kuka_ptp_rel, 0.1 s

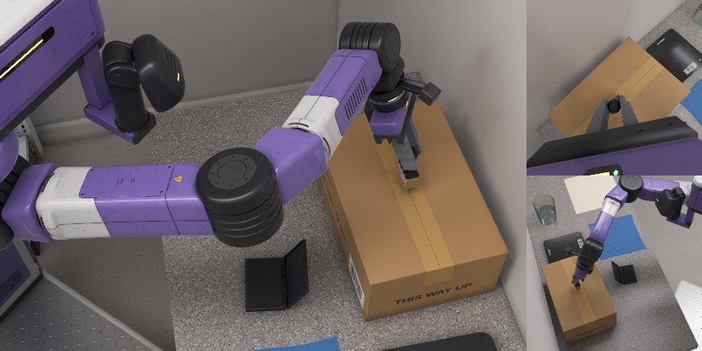R joints -20 102 -97 78 -97 83 -98, 732 530 1150, 33 10 -94, 28 -96 0, 25. Torso joints 519. Camera 1047 -293 2317, -35 45 -82, 82 57 -4

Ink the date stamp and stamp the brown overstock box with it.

PTP_REL {A1 -0.06, A2 -0.43, A3 -0.33, A4 0.11, A5 -0.38, A6 -0.36, A7 0.27}
GRIP(0.2)
